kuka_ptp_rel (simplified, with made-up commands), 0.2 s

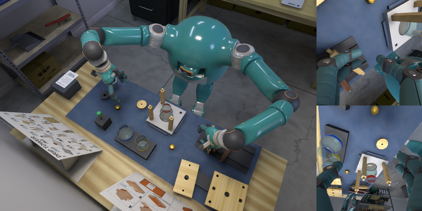R joints 118 80 -54 93 118 -108 -143, 490 -247 233, -6 25 -97, -97 -23 0, 100, tips 0 -59 145, 12 58 147, -12 58 147. L joints 117 68 -74 80 -51 94 -84, 524 163 125, -31 -40 -86, -51 -70 51, 25, tips 0 21 145, 12 -21 147, -12 -21 146. Torso joints 358. Base. Camera 913 129 943, -48 -22 -85, -37 93 -3

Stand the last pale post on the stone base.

R: GRIP(100.1)
L: PTP_REL {A1 2.17, A2 -1.15, A3 -3.59, A4 -0.94, A5 -3.74, A6 3.12, A7 9.41}
L: GRIP(24.9)
